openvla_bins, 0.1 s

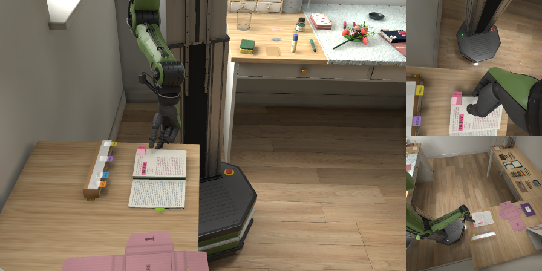R -142 29 1263, -38 92 -13, 35 26 90, 12, tips 15 27 124, 15 65 125, 6 44 75, -10 40 66. Base. Camera 827, 3 -80 -60

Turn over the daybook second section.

128 124 124 128 128 128 33 128 128 128 128 128 128 128 128 128 128 128 128 128 128 128
